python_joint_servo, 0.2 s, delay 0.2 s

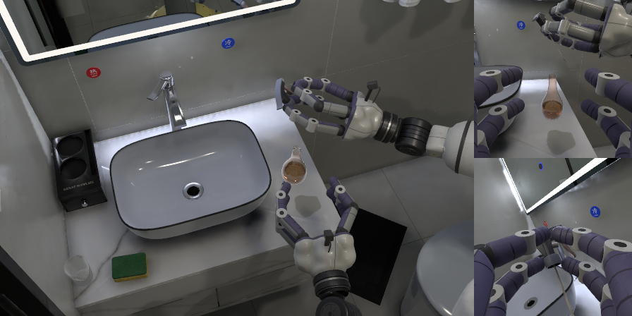R joints 79 42 -94 83 -120 -24 -46, 984 -126 995, 61 77 17, 77 -53 -37, 0, tips 29 -15 230, 29 10 229, -29 26 234, -29 -27 234. L joints 25 8 -57 116 -42 -61 145, 746 -69 882, 97 -23 -1, -23 -97 0, 100, tips 29 63 235, 29 -63 234, -29 -63 235, -29 63 235. Torso joints 513. Camera 144 326 2032, 55 -18 -81, -34 -94 -3
right.servo_j([1.374, 0.733, -1.643, 1.456, -2.093, -0.419, -0.799])
right.gripper.move(0.000)
right.move_thumb(0.029, -0.015, 0.230)
right.move_index(0.029, 0.010, 0.229)
right.move_middle(-0.029, 0.026, 0.234)
right.move_ring(-0.029, -0.027, 0.234)
left.servo_j([0.438, 0.147, -0.999, 2.026, -0.728, -1.068, 2.535])
left.gripper.move(0.100)
left.move_thumb(0.029, 0.063, 0.235)
left.move_index(0.029, -0.063, 0.234)
left.move_middle(-0.029, -0.063, 0.235)
left.move_ring(-0.029, 0.063, 0.235)
torso.move(0.513)

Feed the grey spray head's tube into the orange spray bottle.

right.servo_j([1.248, 0.704, -1.588, 1.399, -2.114, -0.785, -0.787])
right.move_thumb(0.029, -0.016, 0.230)
right.move_middle(-0.029, 0.010, 0.228)
right.move_ring(-0.029, -0.010, 0.229)
left.servo_j([0.437, 0.145, -0.999, 2.025, -0.732, -1.069, 2.536])
left.move_index(0.029, -0.062, 0.235)
